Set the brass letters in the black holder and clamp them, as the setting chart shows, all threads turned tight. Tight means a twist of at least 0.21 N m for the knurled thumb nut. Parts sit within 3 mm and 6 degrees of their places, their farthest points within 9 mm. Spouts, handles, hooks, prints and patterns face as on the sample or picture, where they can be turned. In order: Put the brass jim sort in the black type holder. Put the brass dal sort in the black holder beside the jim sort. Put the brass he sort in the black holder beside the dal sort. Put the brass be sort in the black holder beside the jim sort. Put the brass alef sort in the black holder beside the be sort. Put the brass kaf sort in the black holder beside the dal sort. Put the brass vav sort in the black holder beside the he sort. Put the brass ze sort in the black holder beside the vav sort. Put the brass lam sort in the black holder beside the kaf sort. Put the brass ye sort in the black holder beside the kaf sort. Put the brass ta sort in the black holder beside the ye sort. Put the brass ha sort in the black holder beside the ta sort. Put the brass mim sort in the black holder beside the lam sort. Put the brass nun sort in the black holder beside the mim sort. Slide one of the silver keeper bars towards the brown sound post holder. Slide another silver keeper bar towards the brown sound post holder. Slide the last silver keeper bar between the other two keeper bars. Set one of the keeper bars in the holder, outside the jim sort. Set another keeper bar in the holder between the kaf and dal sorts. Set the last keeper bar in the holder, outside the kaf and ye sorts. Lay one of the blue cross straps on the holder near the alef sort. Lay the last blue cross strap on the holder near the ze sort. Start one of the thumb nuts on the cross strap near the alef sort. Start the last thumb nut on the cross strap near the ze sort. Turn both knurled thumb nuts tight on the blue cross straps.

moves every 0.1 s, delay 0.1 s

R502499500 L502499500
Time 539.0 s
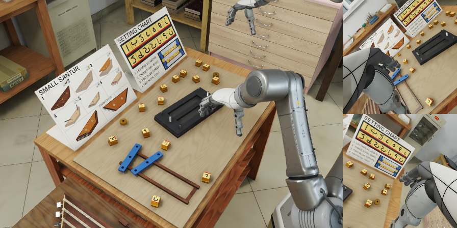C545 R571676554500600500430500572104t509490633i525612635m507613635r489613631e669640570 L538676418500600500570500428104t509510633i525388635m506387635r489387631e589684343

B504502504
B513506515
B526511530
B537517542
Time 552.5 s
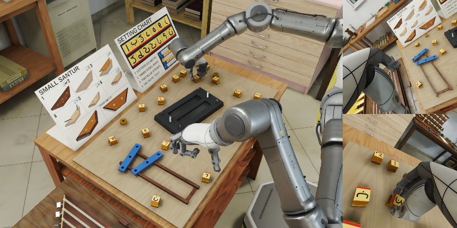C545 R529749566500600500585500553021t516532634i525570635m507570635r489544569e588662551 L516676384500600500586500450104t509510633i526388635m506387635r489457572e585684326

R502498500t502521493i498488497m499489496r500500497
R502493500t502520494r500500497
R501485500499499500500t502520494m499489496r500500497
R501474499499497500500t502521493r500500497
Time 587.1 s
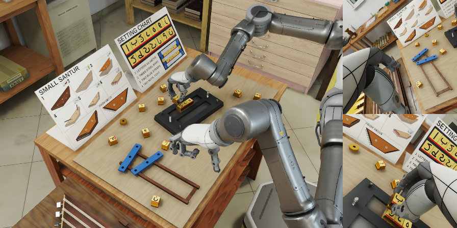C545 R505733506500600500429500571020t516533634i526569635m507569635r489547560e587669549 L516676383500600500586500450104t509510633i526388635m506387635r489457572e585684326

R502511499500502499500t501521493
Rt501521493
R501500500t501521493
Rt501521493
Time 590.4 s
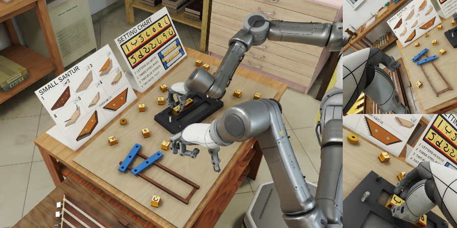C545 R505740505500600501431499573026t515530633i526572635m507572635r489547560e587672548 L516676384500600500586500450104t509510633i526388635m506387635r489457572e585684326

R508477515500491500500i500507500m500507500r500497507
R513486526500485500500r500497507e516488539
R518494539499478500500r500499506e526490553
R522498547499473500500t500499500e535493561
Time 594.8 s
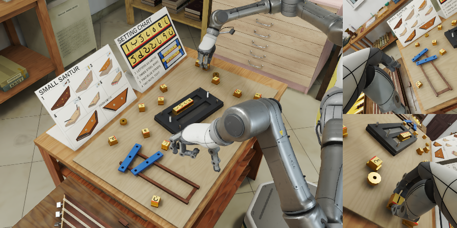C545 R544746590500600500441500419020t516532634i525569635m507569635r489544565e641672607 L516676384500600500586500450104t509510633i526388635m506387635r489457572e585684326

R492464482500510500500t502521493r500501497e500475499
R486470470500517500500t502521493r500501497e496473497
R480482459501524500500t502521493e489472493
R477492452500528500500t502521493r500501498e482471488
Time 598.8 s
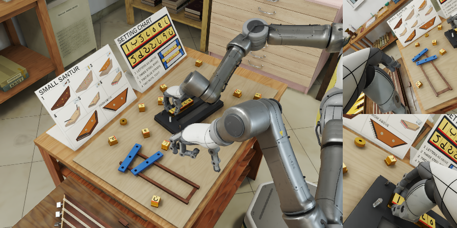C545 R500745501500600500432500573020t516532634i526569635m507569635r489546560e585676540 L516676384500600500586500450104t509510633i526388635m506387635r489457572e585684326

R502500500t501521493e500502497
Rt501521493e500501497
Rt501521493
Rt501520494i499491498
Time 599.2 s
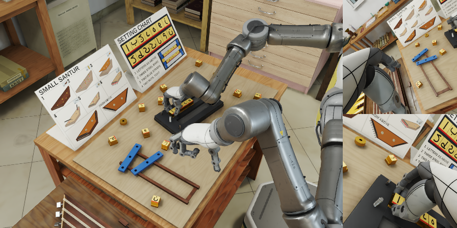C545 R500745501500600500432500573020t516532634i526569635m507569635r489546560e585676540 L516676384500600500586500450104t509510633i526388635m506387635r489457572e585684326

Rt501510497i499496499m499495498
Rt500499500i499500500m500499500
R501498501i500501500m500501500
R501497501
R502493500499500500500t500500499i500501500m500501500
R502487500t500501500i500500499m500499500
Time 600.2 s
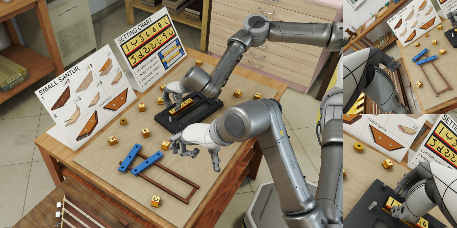C545 R501736502500600500429500571033t515526634i525575635m507575636r489546562e587669547 L516676384500600500586500450104t509510633i526388635m506387635r489457572e585684326

R516493544499478500500r500499506e523490557
R520498554499473500500r500500504e533495567
R522500558500471500500r500500503e539497565
R523500560500470500500e544495560
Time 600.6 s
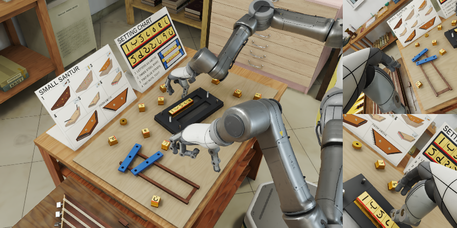C545 R508733522500600500410500543040t514522634i526579635m507579635r489544570e600665574 L516676384500600500586500450104t509510633i526388635m506387635r489457572e585684326

R523500560499469499500
R523499560499469499500
R522499559499469500500e542489536
R521500559499470500500e536482526
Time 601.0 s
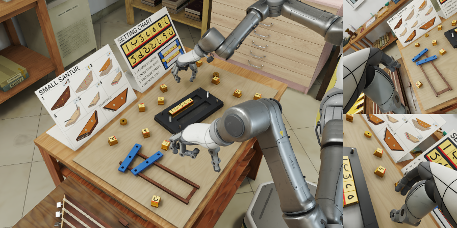C545 R517733547501600500400501498041t514522634i526579635m507579636r489543571e620662594 L516676384500600500586500450104t509510633i526388635m506387635r489457572e585684326

R520499558500472500500e529483518
R519499556500473500500e523496514
R518498554500473500500e520520514
R520499555500471499500e514532510
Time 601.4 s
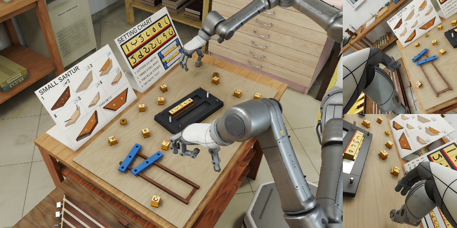C545 R525733572500600500409500458041t514522634i526579635m507579636r489543571e632661602 L516676384500600500586500450104t509510633i526388635m506387635r489457572e585684326

R522501556500471499500e504531505
R520502550499473499500e494524499
R516506541499478499500e488517494
R512514526500486499500
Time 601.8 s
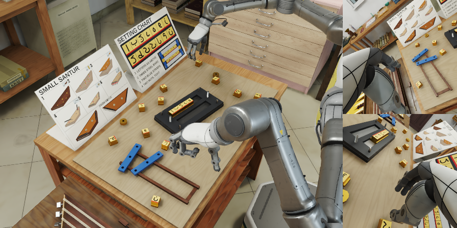C545 R533734594500600500434500425041t514522634i526579635m507579636r489543571e632671602 L516676384500600500586500450104t509510633i526388635m506387635r489457572e585684326

R507517514501492499500
R503515506
R502510502
hold
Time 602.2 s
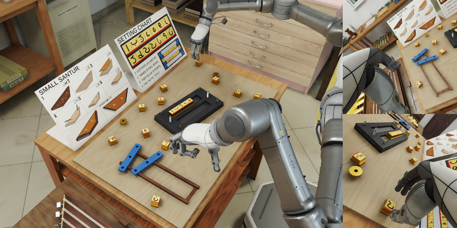C545 R535741600501600500442500419041t514522634i526579635m507579636r489543571e630676601 L516676384500600500586500450104t509510633i526388635m506387635r489457572e585684326

R502501500500500500500
hold
hold
R501505500t500502500i500498500m500497500
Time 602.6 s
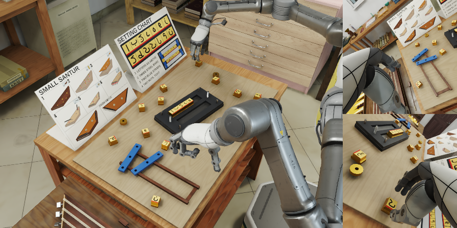C545 R535741600501600500442500419041t514522634i526579635m507579636r489543571e630676601 L516676384500600500586500450104t509510633i526388635m506387635r489457572e585684326

R501510500t500501500i500499500m500499499
R502514500t500509499i500496500m500495499r500500499
R502514500500500501500t500501500i500498500m500497500r500500501
R502511500t500503500i500496500m500496500
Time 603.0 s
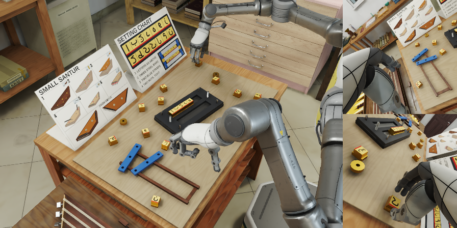C545 R535748599500600500442500419032t515527633i525575635m507575635r489543571e630679601 L516676384500600500586500450104t509510633i526388635m506387635r489457572e585684326

R502507500t500502501i500496500m500496501r500500501
R501503500i500496500m500496500
Rt500503500i500496500m500495500
Rt501504500i500496500m500495500
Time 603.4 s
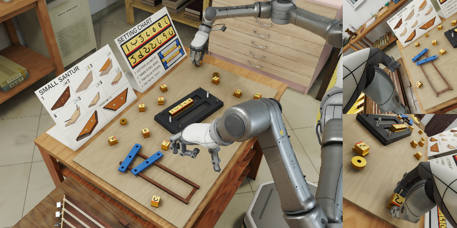C545 R535749599500600500442500419025t515529634i525571635m507571635r489543572e629681600 L516676384500600500586500450104t509510633i526388635m506387635r489457572e585684326

Rt501504500i500496500m500495500
Rt500499500i500495500m500501500
Rt501508498i499497499m500496498r500500499
Rt502517495i499494498m499492497r500500497
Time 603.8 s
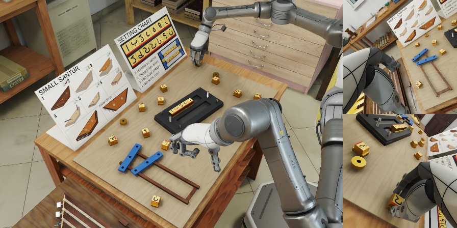C545 R535749599500600500442500419022t515530634i525568635m507568635r489543571e629681600 L516676384500600500586500450104t509510633i526388635m506387635r489457572e585684326

Rt503525492i498491496m499489495
R502494500t502523493m499490496r500500497
R502486499t502523493i499489497m500489496r500500497
R501473497500501500500t502522493r500500497e502485502
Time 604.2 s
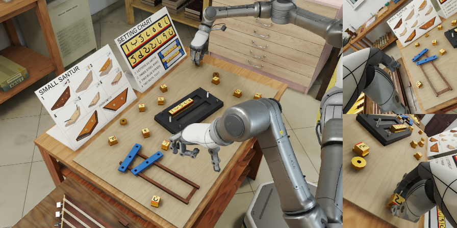C545 R535746599500600500442500419020t515532634i525568635m507568635r489543567e630680601 L516676384500600500586500450104t509510633i526388635m506387635r489457572e585684326

R500464492500504500500t502522493r500500497e505477504
R499464481500511500500t502522493m499488495r500501497
R498470469500517500500t502522493r500501497
R497483457500523500500t502522492r500501497
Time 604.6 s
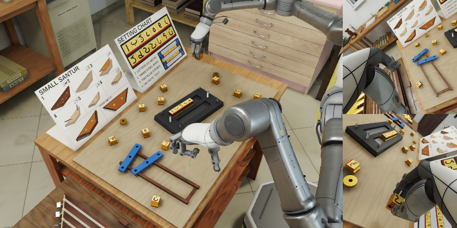C545 R534732589501600501427501431020t515532634i526568635m507568635r489544563e635669604 L516676384500600500586500450104t509510633i526388635m506387635r489457572e585684326

R495492449500528500500t502522492r500501497e508472502
R496498447500528501500t502522492e499471497
R496499448499526501500t502522493r500501499e494483495
R496500447499527500500t502522493r500502499e488509495
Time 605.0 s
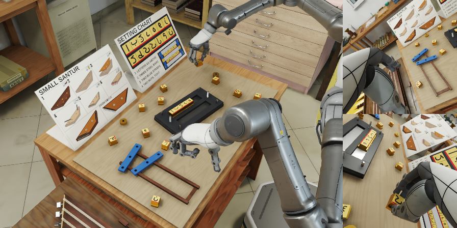C545 R532731569501600501408501461020t515532634i526568635m507568635r489545561e636658604 L516676383500600500586500450104t509510633i526388635m506387635r489457572e585684326

R496500444499530501500t502522493
R494499442500532502500t502522493
R493498441500532501500t502522493
R494498441500531501500t502522493
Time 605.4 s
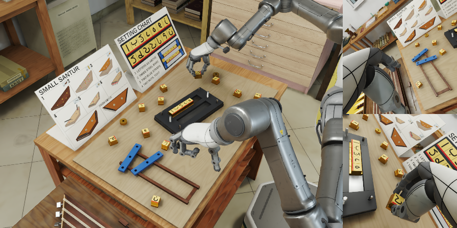C545 R529732545501600500400501506020t515532634i526568635m507568635r489547560e624667598 L516676384500600500586500450104t509510633i526388635m506387635r489457572e585684326

R494499441500531501500t502522493e449510460
R494499442500532500500t502522493e446505450
R494499443500532500500t502522493e447504443
R496500447501528500500t502522493e454499442
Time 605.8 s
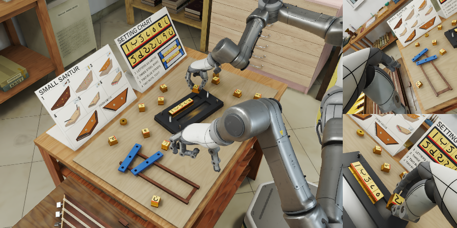C545 R526731520500600499414500551020t515532634i526568635m507568635r489547560e603670578 L516676384500600500586500450104t509510633i526388635m506387635r489457572e585684326

R496500455501524499500t502522493e463496445
R498504468500518499500t502522493i498489496e474502457
R500511481500511500500t502522493e486509473
R500512491500505500500t502522493
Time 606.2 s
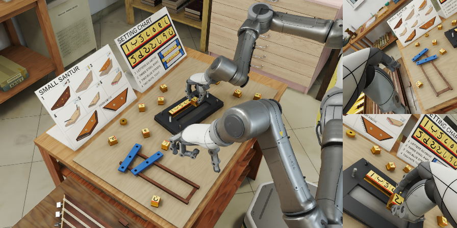C545 R524734505500600500431500572020t515531634i526568635m507568635r489547560e592671560 L516676383500600500586500450104t509510633i526388635m506387635r489457572e585684326

R501511498500502500500t502522493
R501506500t502522493
Rt501522493
Rt501522493
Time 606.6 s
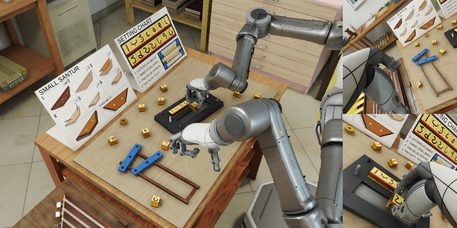C545 R524738504500600500432500573020t515531634i526568635m507568635r489547560e591673559 L516676384500600500586500450104t509510633i526388635m506387635r489457572e585684326

Rt501522493
Rt501522493
R502499501t501522493
R501501501t501522493
R501503501t501522493
R501504501t501522493
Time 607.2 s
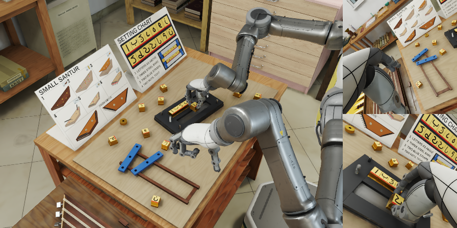C545 R524739504500600500432500573020t515531634i526568635m507568635r489547560e591674559 L516676384500600500586500450104t509510633i526388635m506387635r489457572e585684326

R502504500t501522493
R502504500t501522493
R502504500t501522493
R501504500t501522493
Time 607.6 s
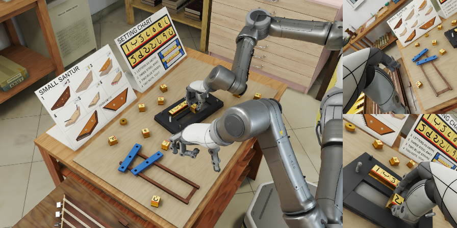C545 R524741504500600500432500573020t515531634i526568635m507568635r489547560e591675559 L516676384500600500586500450104t509510633i526388635m506387635r489457572e585684326

R501504500t501522493
R502504501t501522493
R502504501t501522493
R501503500t501522493
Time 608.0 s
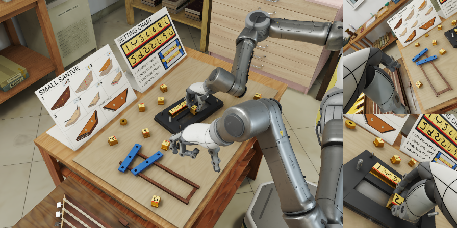C545 R524743504500600500432500573020t515531634i526568635m507568635r489547560e591677559 L516676384500600500586500450104t509510633i526388635m506387635r489457572e585684326

R501503500t501522493
R501504500t501522493
R501503500t501522493
Rt501522493
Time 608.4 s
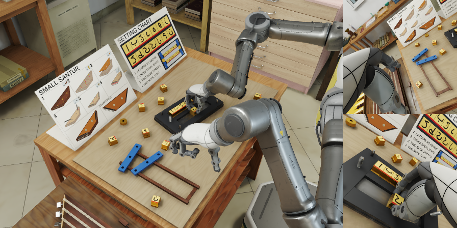C545 R524745504500600500432500573020t515531634i526568635m507568635r489547560e591678558 L516676384500600500586500450104t509510633i526388635m506387635r489457572e585684326

Rt501522493
Rt501522493
Rt501522493
Rt500512497i499495499m500494498
Rt500501500i500500501m500499500
R502498501t500499500i500501500m500501500
R502497501
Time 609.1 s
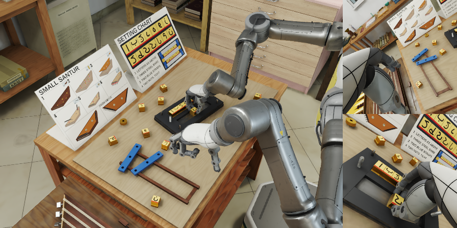C545 R524745504500600500432500573023t515530634i526569636m507568636r489547560e591678558 L516676384500600500586500450104t509510633i526388635m506387635r489457572e585684326

R501494500t500500499i500501499m500501499 L501500503t501495501i500504501m500503500
R501488500t500500499i500501500m500501500 L499502506500501500500t501491501i500508501m500507500
R502487500t500498500i500503500m500503500 L499503506t502489500i500510500m500510500
Rt500498500m500504500r500499503e498493497 Lt502490500i500510500m500511500e493507504
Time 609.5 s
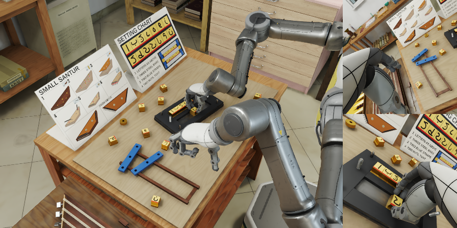C545 R524742504500600500432500573026t515529633i526570635m507570635r489547560e591676559 L516677385501600500586499449090t510501634i526396636m506394635r489457572e584683326

R501498500501500500500t500499501r500499505 L501499501t502491500i500509500m500511500e490513506
R501498500i500502500r500499506 L500499502500501501500t502490500i500510500m500511500e489513507
R503488503t499496500i500505500m500505500r500499506 L496506512500503500500t502490500i500510500m500511500e490508506
R505476507t499495500i500507500m500506500r500499505 L490515526500505500500t502489500i500510500m500511500e489501506
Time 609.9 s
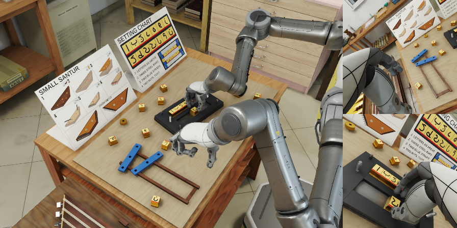C545 R524739504500600501432500573031t515527634i526574635m507575635r489546566e591674559 L514678387500600500585500447064t512489634i526409636m506408635r489457572e580688329

R509476516i500505500r500498504 L484521538500507500500t502490500i500510500m500511500
R514483527r500498503 L481526545500509501500t500499500i500502500m500501500e484494508
R519490539 L479529549500510501500t501487498i499507498m500507498r500499498e480494511
R524493547 L478529550501510501500t500501500i500503500m500502500r500500499e477492513
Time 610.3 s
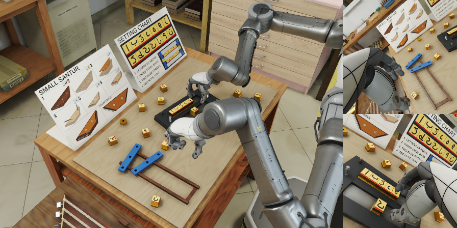C545 R528732513500600501432499573040t514523634i526579635m507579635r489543571e597669570 L507688403501600499579499438050t513482634i526416636m506416635r489457572e573685332

R526494551 L479528550501510501500t500498500i500504500m500504500e476489514
R527494552 L479529549501510501500t500492499i500504500m500503500e473492518
R527493553 L478528548501510501500t500501500i500501500m501500500e468503525
R527493553 L478529548502510501500t500499500i500501500m500501500e464519533
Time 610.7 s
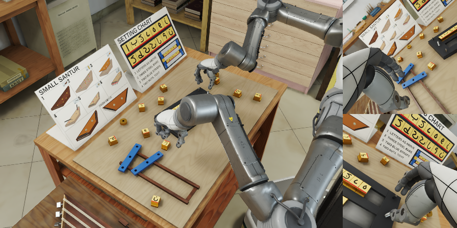C545 R539730535500600500432499573040t514523634i526579635m507579635r489543571e613666589 L497701424501600498569498427037t515474633i525422635m506421635r489457571e561681341

R527493553 L478530549502510501500t499504501i500499500m500500501
R527494553 L478530550501510502500
R527493553e548491528 L478529550501510502500
R527493552e549492525 L478529550501510501500
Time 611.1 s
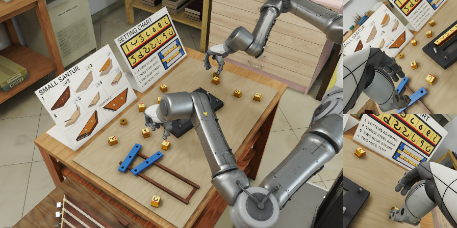C545 R550727558500600500432500573040t514523634i526579635m507579635r489543571e634663603 L487714445501600499557499418040t514478634i525421635m507421636r489457571e546693358

R527493551e549493521 L479529549501510501500
R526493551e550492518 L479529549501509501500
R524494546e543492512 L481528544501509501500
R520494539e537494509 L483527538500508502500
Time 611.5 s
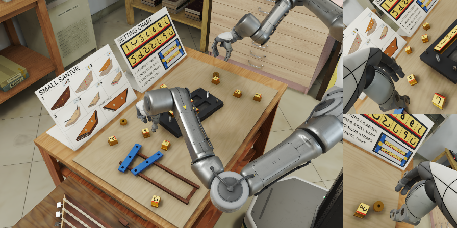C545 R561725580500600500432500573040t514523634i526579635m507579635r489543571e656659611 L478727466502600500545499411040t514478634i525421635m507421636r489457571e537702378

R515496527e525496505 L488526527500505502500
R509498516 L494526515501503501500
R504498506 L498520506
L500513501
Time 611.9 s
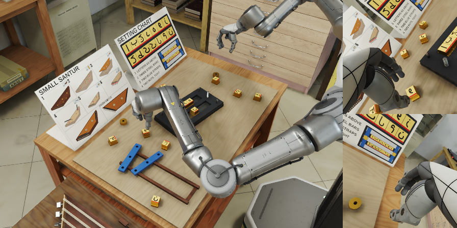C545 R567723590500600500432500573040t514523634i526579635m507579635r489543571e664658612 L473738476501600500538499407040t514478634i525421635m507421636r489457571e535707386

L500506499
R501499500
L501499500
hold
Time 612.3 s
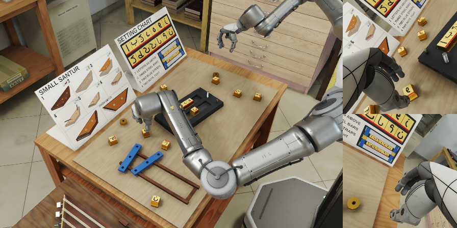C545 R567723590500600501432500573040t514523634i526579635m507579635r489543571e664658612 L473741476500600500538500408040t514478634i525421635m507421636r489457571e536708386

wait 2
R501499499
R500499499 L502498499
hold
R501499499
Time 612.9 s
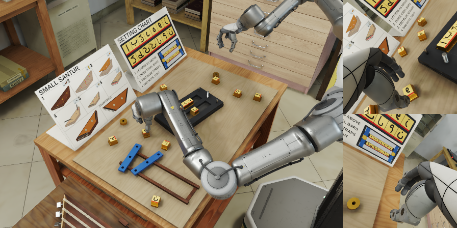C545 R566723590500600501432500573040t514523634i526579635m507579635r489543571e663658612 L473741476500600500538500408040t514478634i525421635m507421636r489457571e536708386

hold
hold
L501504500t501497500i500502500m500503500
L501510500i500501500m500502499
L501514500t501489498i500504499m500505498r500499498
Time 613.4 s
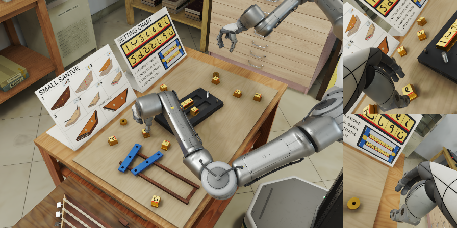C545 R566723590500600501432500573040t514523634i526579635m507579635r489543571e663658612 L473743476500600500538500408037t514476634i525422635m506423635r489457571e536709386

L500515499t500498500i500502500m500503500r500500501
L501512499t500497501i500503501m500504501r500500501
L501508500t500499501i500502501m500503501
L501503500t501497500i500504500m500505500
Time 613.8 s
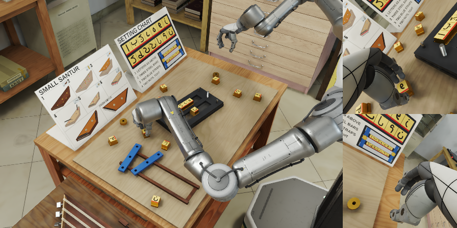C545 R566723590500600501432500573040t514523634i526579635m507579635r489543571e663658612 L473749476500600500538500408028t515471635i525425636m506428635r489457571e537712386

Lt501495500i500506500m500505500
Li500506500m500505500
Lt500501500i500505500m500500499
Lt501494498i500503499m500503498
